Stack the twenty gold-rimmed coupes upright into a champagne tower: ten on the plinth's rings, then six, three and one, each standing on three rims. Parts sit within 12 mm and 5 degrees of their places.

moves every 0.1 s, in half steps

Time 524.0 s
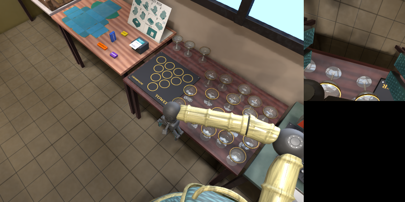C558 R521764365501600501428500570112e628685316

hold
B500500502
B500500508
B500500516
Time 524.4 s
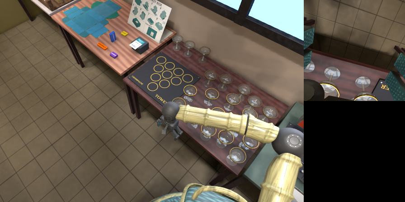C558 R520764365500600501428500569112e628685317

B500500525
R497500500 B500500532
B500500540
B500500547
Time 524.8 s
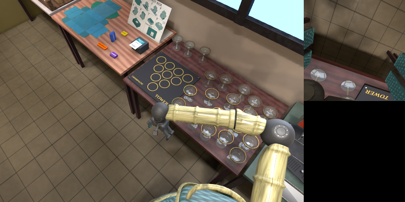C558 R507764365500600501422500562112e619685326

B500500554
R498500501 B500500560
B500500565
R497500500 B500500570
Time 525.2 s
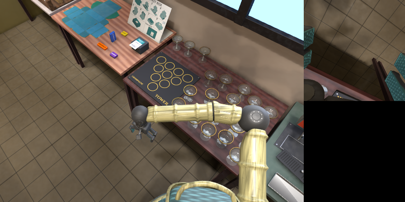C558 R480764360500600501411500545112e601685342

B500500574
B500500578
B500500580
B500500583
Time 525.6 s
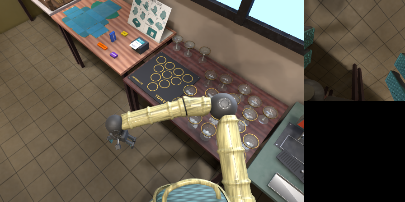C558 R451764347500600501403500523112e573685358

B500500584
B500500585
B500500585
B500500583
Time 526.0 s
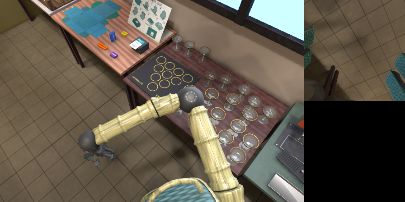C558 R428764329500600501400500501112e540685367

B500500581
B500500577
B500500574
B500500571
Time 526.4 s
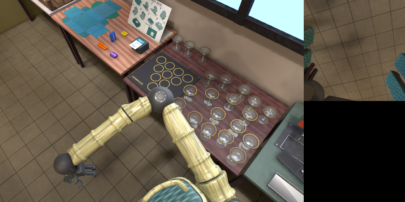C558 R407764305500600501402500478112e507685368

B500500566
B500500560
B500500553
B500500547
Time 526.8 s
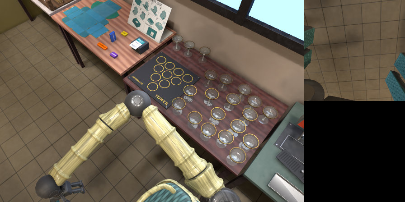C558 R396764283500600501408500461112e483685363

R501500502 B500500540
B500500533
B500500524
B500500516
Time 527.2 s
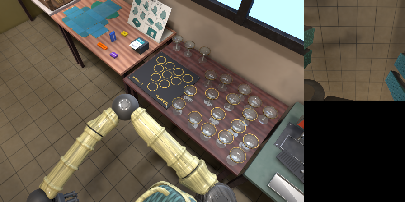C558 R391764269500600501413500451112e470685359

R502500503 B500500509
B502500503
B507500500
B515500499
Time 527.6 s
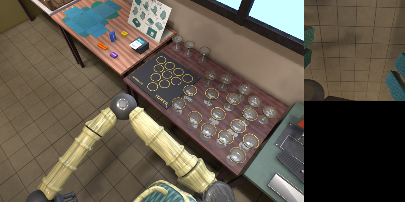C558 R390764269499600501413500450112e467685360

R498500501 B522500499
B529500499
B536500500
B543500500
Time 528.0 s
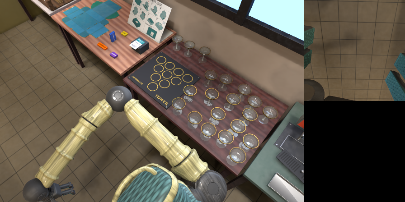C558 R383764282499600501413500450112e461685370

B549500500
B555500500
B559500500
B563500500
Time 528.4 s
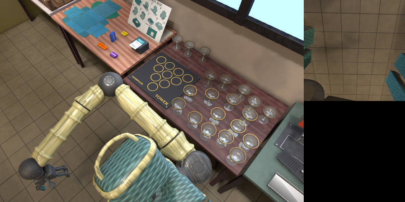C558 R371764303499600501413500450112e450685390

B567500500
B570500500
B572500499
B573500499
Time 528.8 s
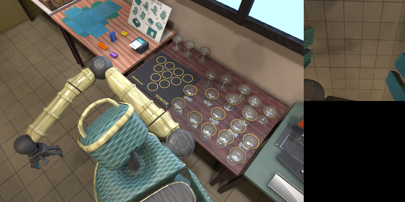C558 R357764329500600501413500450112e436685416

B573500500
B574500500
B572500500
B569500500
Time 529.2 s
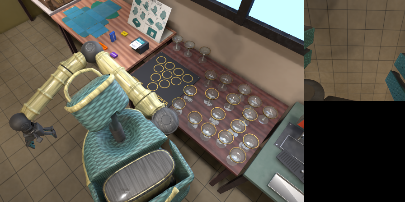C558 R341764357500600500413500450112e420685443

B566500500
B563500500
B559500500
B555500500
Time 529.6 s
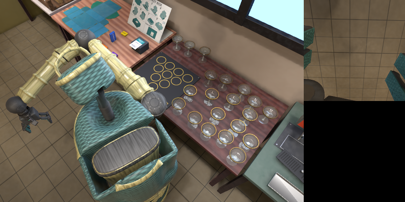C558 R328764379500600501413500450112e407685467

B549500500
B542500500
B536500500
B529500500
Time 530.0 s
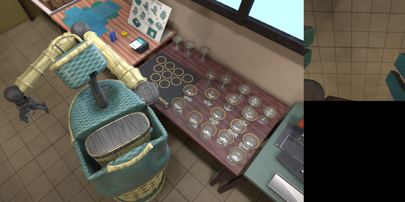C558 R319764394500600501413500450112e397685483

B522500500
B515500500
B508500500
B502500496
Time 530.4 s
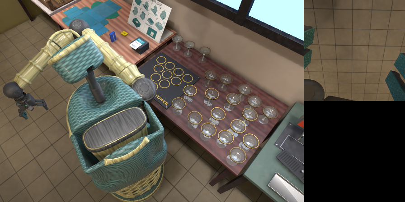C558 R317764399500600500413500450112e394685489

B499500487
B499500474
B500500462
R501500504 B500500452
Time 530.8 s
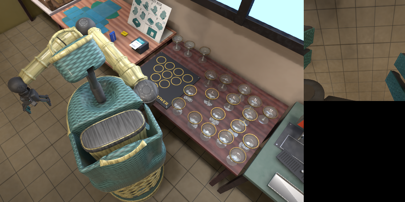C558 R321764410500600501409500458112e403685492

B500500442
B499500434
B500500429
B500500424
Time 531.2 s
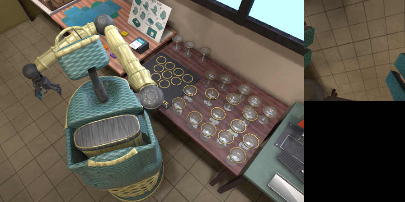C558 R331764431500600501403500474112e429685498

R501500502 B500500422
B500500422
B500500424
B500500427
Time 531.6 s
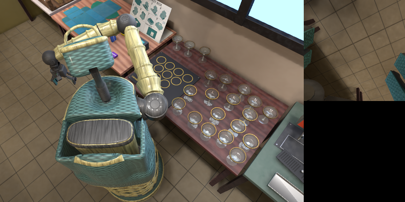C558 R353764458500600501400500500112e461685498

B500500432
B500500440
R499498498 B500500450
B500500459
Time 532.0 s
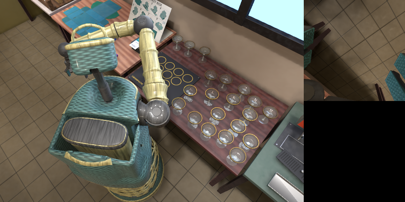C558 R371764473500600501401500517112e485685493

R499500498 B500500471
B500500484
R496500498
hold
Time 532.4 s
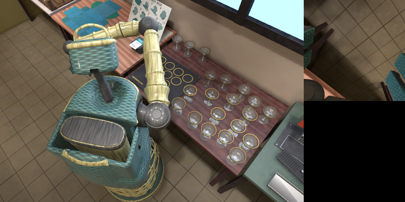C558 R375764475500600501402500521112e493685491

hold
hold
R517500510
R534502522500502500500
